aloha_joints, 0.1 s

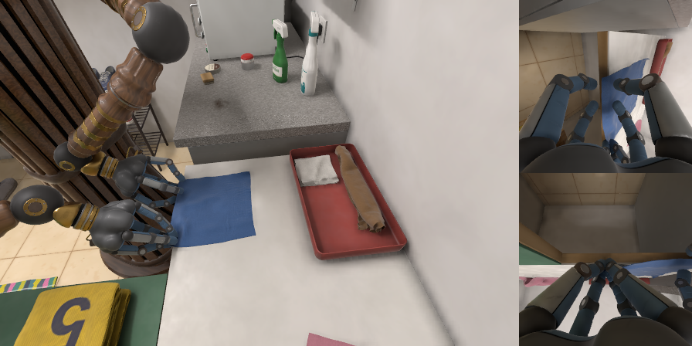R joints 97 72 -140 141 5 -43 7, 469 -248 834, 64 31 -71, 15 85 51, 2, tips 0 -10 182, 11 -1 184, -1 12 182, -11 2 184. L joints -29 86 -134 115 63 -105 44, 385 -84 826, 72 33 -62, 10 82 56, 48, tips 0 34 179, 35 0 179, 0 -34 179, -34 0 179. Torso joints 346. Base. Camera 834 -444 1419, -26 62 -74, 94 33 -5
[-0.507, 1.495, -2.334, 2.000, 1.095, -1.841, 0.773, 0.25, 0.000, 0.034, 0.179, 0.035, 0.000, 0.179, 0.000, -0.034, 0.179, -0.034, 0.000, 0.179, 1.688, 1.254, -2.435, 2.464, 0.081, -0.758, 0.118, 0.01, 0.000, -0.010, 0.182, 0.011, -0.001, 0.184, -0.001, 0.012, 0.182, -0.011, 0.002, 0.184, 0.346, 0.000, 0.000, 0.000]

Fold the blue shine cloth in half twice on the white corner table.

[-0.492, 1.501, -2.343, 2.004, 1.083, -1.832, 0.765, 0.25, 0.000, 0.034, 0.179, 0.035, 0.000, 0.178, 0.000, -0.034, 0.179, -0.034, 0.000, 0.180, 1.687, 1.251, -2.435, 2.462, 0.080, -0.755, 0.118, 0.00, 0.000, 0.006, 0.173, -0.014, 0.000, 0.171, 0.000, -0.009, 0.169, 0.014, 0.000, 0.171, 0.346, 0.000, 0.000, 0.000]
